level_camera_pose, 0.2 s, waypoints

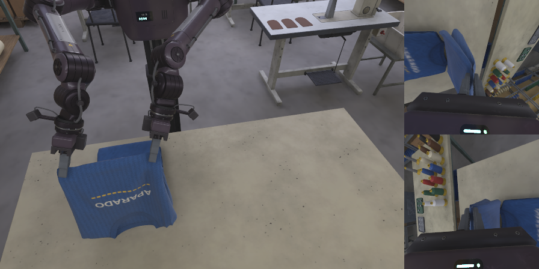R -384 620 443, -25 84 -49, -19 45 87, 8. L -146 621 493, -25 84 -49, 18 -46 -87, 8. Base. Camera 1000, -1 73 68, 100 1 0
R404655361475584451481545587008 L463655373475584451518454413008 B500500500

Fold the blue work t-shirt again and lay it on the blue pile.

L464655373475584451518454413008
